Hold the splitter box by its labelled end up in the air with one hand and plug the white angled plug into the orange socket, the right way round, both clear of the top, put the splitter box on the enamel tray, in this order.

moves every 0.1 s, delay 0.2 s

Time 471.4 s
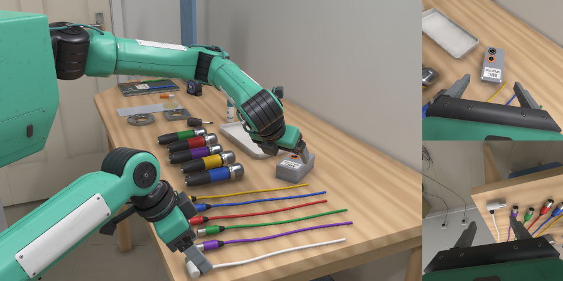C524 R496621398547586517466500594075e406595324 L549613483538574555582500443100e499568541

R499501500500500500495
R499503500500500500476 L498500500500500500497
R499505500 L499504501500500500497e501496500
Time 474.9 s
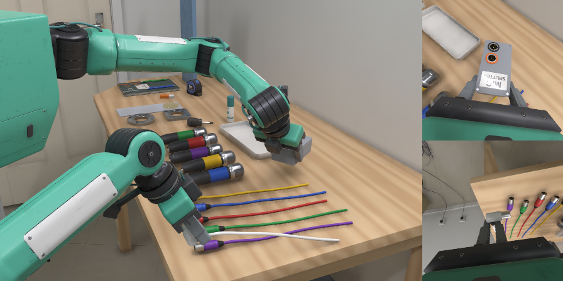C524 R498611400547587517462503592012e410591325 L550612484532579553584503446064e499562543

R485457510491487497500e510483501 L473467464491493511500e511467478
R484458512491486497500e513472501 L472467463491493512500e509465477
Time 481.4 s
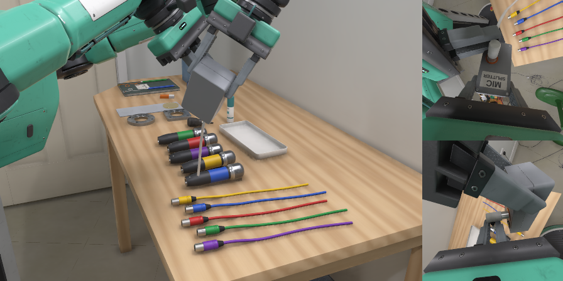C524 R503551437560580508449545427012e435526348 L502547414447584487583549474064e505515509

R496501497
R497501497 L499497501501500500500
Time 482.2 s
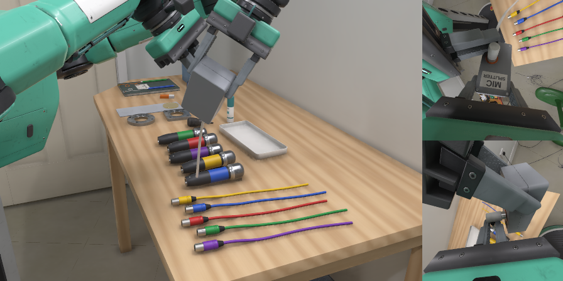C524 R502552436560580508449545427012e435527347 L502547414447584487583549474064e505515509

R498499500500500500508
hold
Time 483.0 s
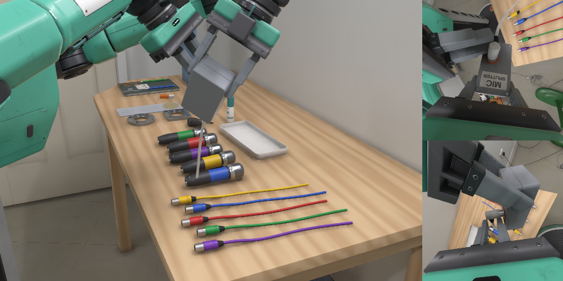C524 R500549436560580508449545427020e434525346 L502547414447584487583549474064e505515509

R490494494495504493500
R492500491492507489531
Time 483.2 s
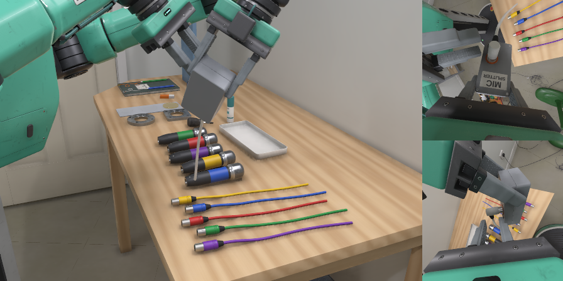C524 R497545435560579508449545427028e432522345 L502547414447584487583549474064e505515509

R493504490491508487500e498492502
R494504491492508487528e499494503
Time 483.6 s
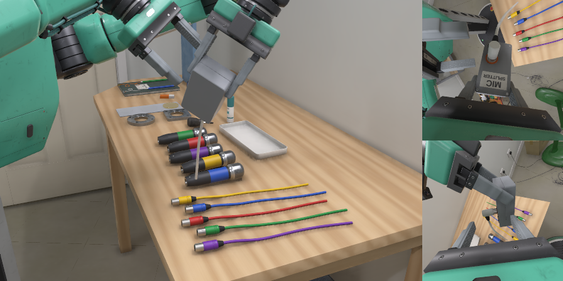C524 R493544432572569494450546426080e431517345 L502547414447584487583549474064e505515509

R504508493495504493500e501498503
R510510494498502497500e502505501
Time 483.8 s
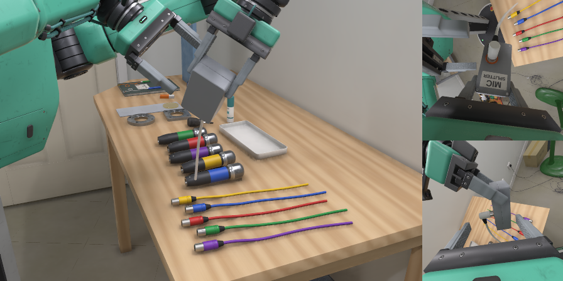C524 R492545430577563487450546427102e431515346 L502547414447584487583549474064e505515509

R514510495
R515510495
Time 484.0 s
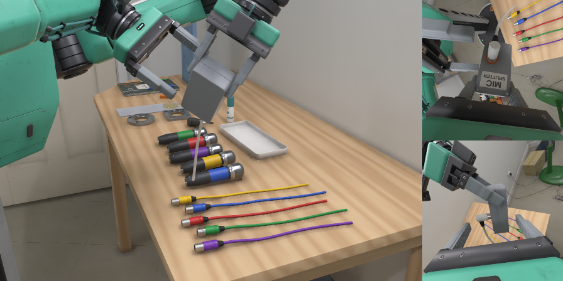C524 R493547428581556481450546426102e431515347 L502547414447584487583549474064e505515509

R512508496
R507506497
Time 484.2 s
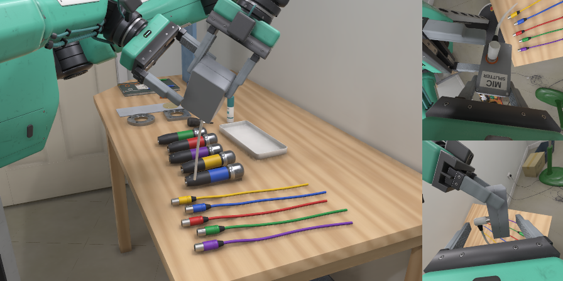C524 R496549427581555480450546426102e431516347 L502547414447584487583549474064e505515509

R503502499
hold
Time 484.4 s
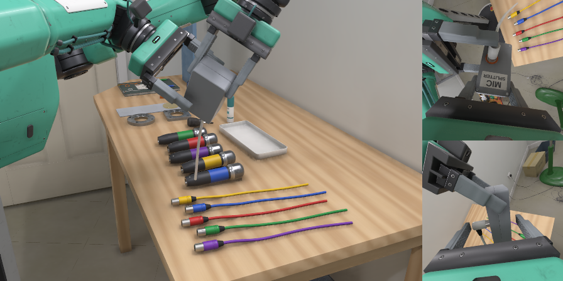C524 R500551426581556480450545426102e432518347 L502547414447584487583549474064e505515509

R498499500
R498499500500500499460
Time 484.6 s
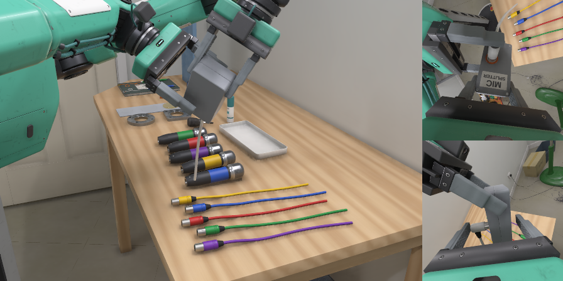C524 R501552426581556480450545426102e432519347 L502547414447584487583549474064e505515509

R498499499500500499460
R498499500500500500460
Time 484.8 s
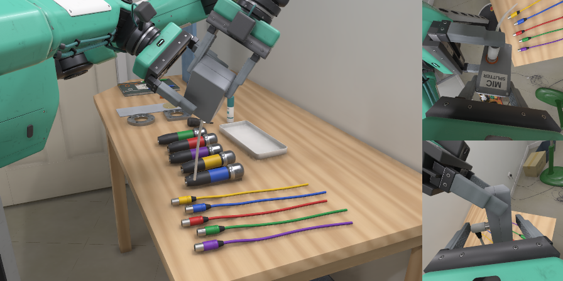C524 R501552426581556480450546426102e432519347 L502547414447584487583549474064e505515509

R498500499500500500460
R498499500500500500460
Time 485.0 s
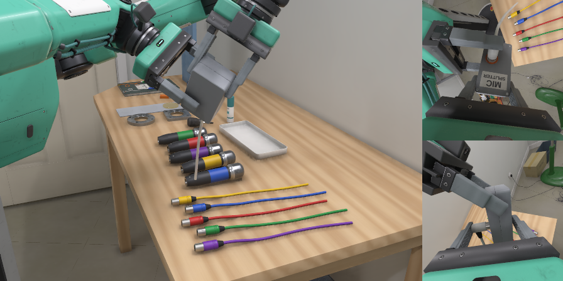C524 R501552426581555480451546426077e432518347 L501547413447584486583549474064e505515509

R498499500499500500460
R498499500499500500460
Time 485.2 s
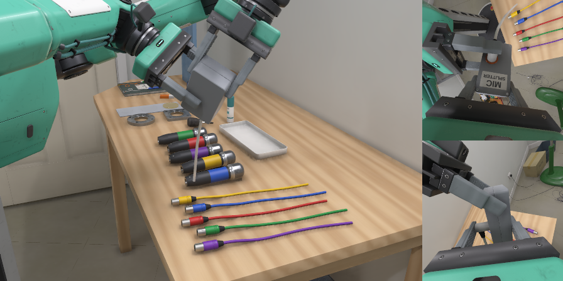C524 R501552426581555480450546427071e432519347 L502547414447584486583549474064e505516509

hold
hold
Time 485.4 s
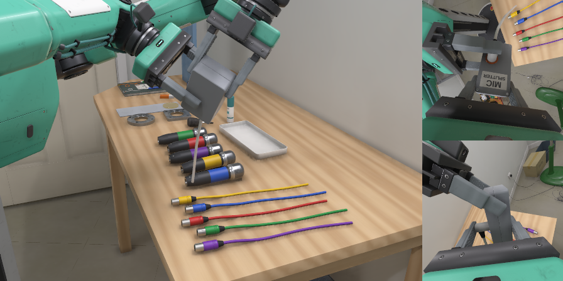C524 R501552426581555480450546427071e432519347 L502547414447584487583549474064e505516509

hold
hold
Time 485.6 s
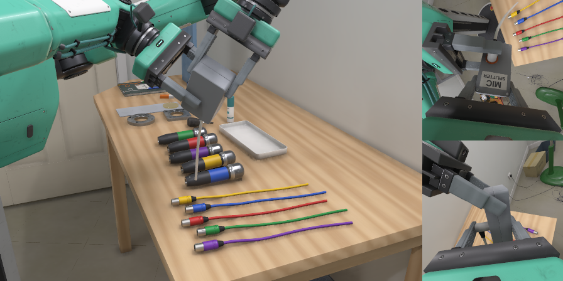C524 R501552426581555479450546427071e432519347 L502547414447584487583549474064e505516509

hold
hold
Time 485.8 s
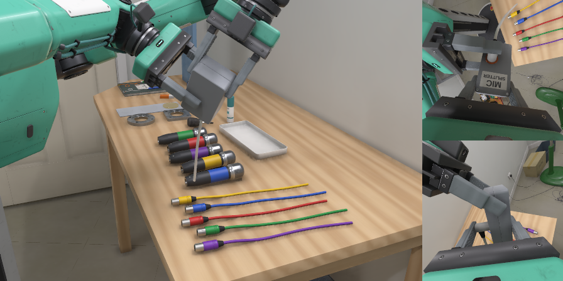C524 R501552426581555479450546427071e432519347 L502547414447584487583549474064e505516509

hold
hold
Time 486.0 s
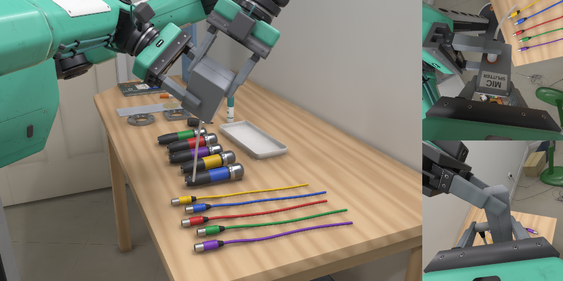C524 R501552426581555479450546427071e432519347 L502547414447584487583549474064e505516509

hold
hold
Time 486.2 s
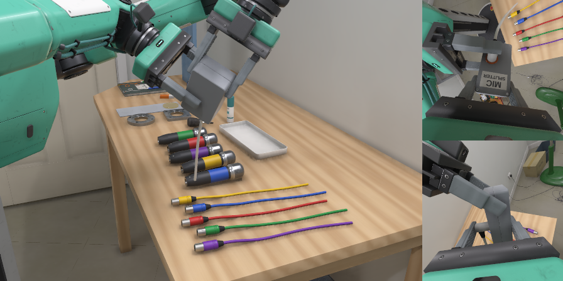C524 R501552426581555479450546427071e432519347 L502547414447584487583549474064e505516509

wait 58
R498499500499499501517
hold
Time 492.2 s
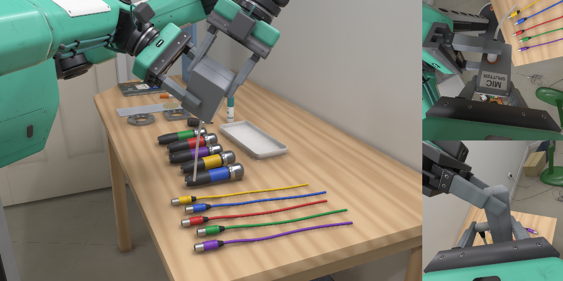C524 R501552426581555479450546427071e432519347 L502547414447584487583549474064e505516509

R499499500
hold
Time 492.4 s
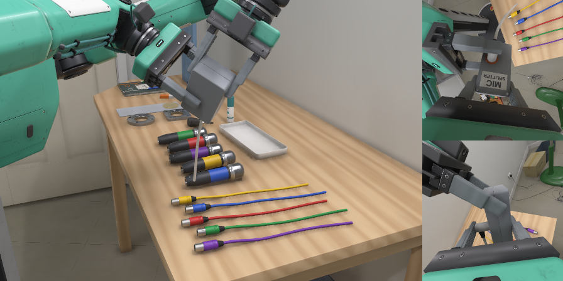C524 R501552426581555480450546427081e432519347 L502547414447584487583549474064e505516509

R497498500
R492494501
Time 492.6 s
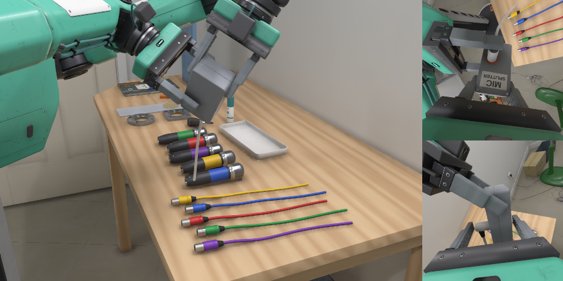C524 R501552426581555480450545426088e432518347 L502547414447584487583549474064e505515509

R487491503
R481488505
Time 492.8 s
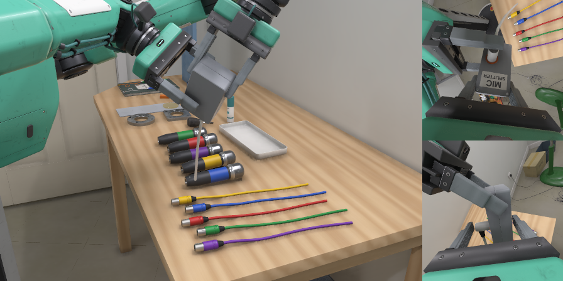C524 R501552426581556480450545426088e432518347 L502547414447584487583549474064e505515509

R481487506499502500481
R488491509498505501500
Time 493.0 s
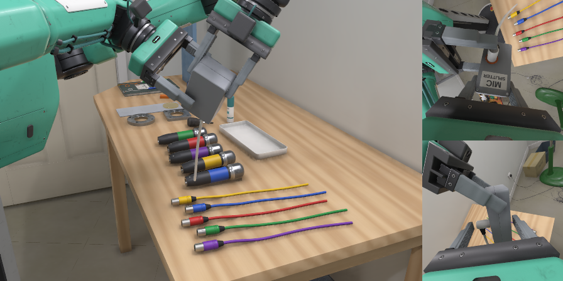C524 R498551427581555480450545426088e432517347 L502547414447584487583549474064e505515509

R495496513496506503467
R500499514495508504500
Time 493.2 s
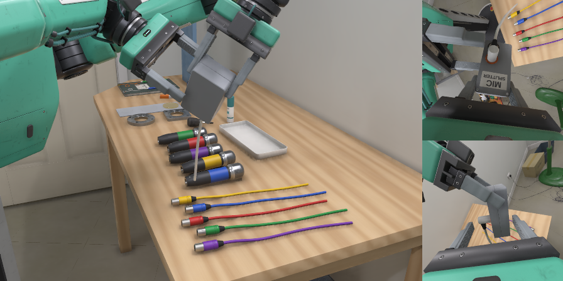C524 R494548428580555478449545426080e431515349 L502547414447584487583549474064e505515509

R503500514494509503476e506486534
R503501514494509503500e502479536
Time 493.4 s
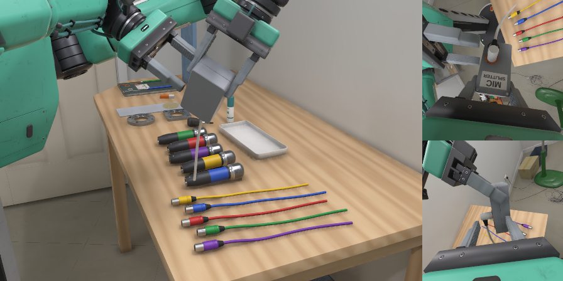C524 R493547430579556475446543427059e433513354 L501547414447584487583549474064e505515509

R503502511495508503494e498478532
R506505504497505502500e496483522
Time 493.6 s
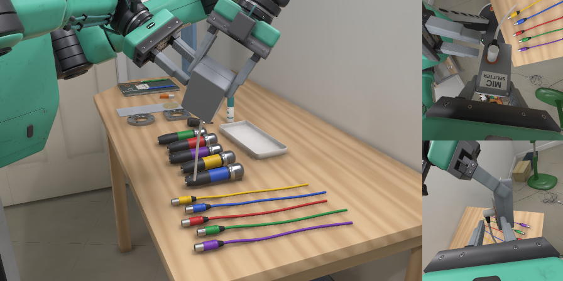C524 R494547434574557465439537430026e435509362 L502547414447584487583549474064e505515509

R510507497499502501500e497490511
R511508494500501500500e500498502
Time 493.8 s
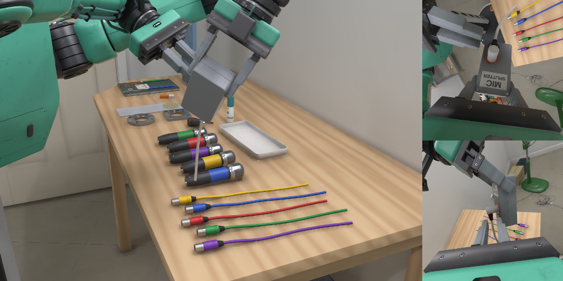C524 R495548437571557458434532433020e434504370 L502547414447584487583549474064e505515509

R509507493
R506505495
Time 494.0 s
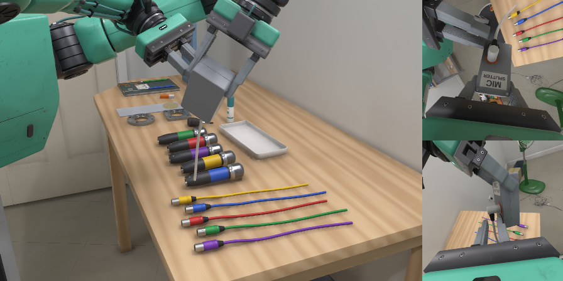C524 R498550436569557456432531434020e433501372 L502547414447584487583549474064e505515509

R503503497
hold
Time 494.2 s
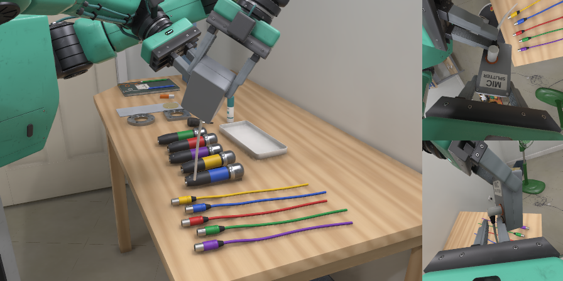C524 R501552435569557456432531434020e434502372 L502547413447584487583549474064e505515509

hold
R498499499500500500481
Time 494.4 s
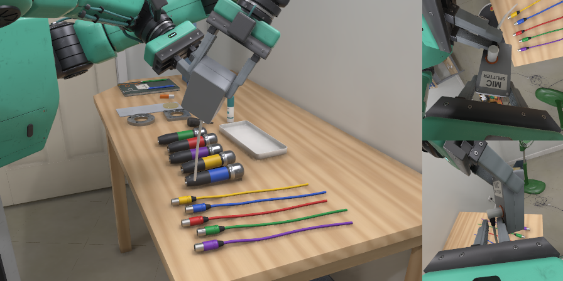C524 R502553434569557456432531434020e434503372 L502547414447584487583549474064e505515509

hold
hold
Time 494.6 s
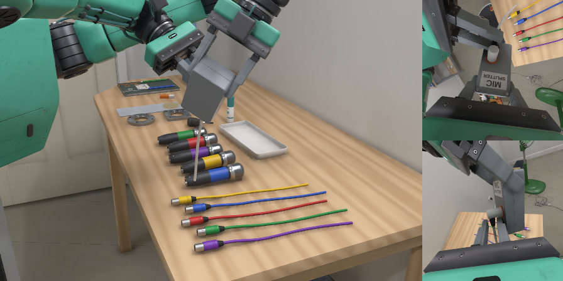C524 R502553434569557456432531434020e434503372 L502547414447584487583549474064e505515509

hold
hold
